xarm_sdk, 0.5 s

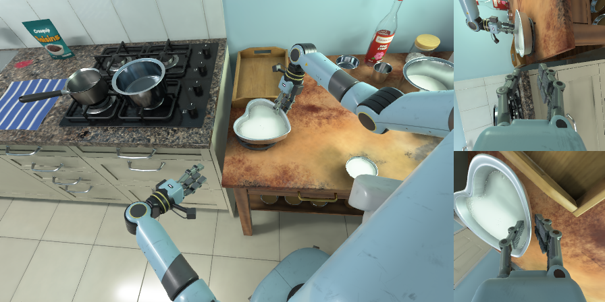R 557 -336 54, 4 35 -93, -13 -93 -35, 22. L 513 66 116, 21 -92 -34, -8 33 -94, 34. Camera 118 175 792, 49 -27 -83, -63 -77 -12
right.set_servo_cartesian([556.6, -336.4, 53.5, -159.2, 0.3, -7.6])
right.set_gripper_position(179)
left.set_servo_cartesian([513.4, 66.3, 115.8, -110.1, -0.1, -167.3])
left.set_gripper_position(281)

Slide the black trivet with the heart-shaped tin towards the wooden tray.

right.set_servo_cartesian([556.5, -339.7, 63.6, -159.3, 0.4, -7.6])
right.set_gripper_position(245)
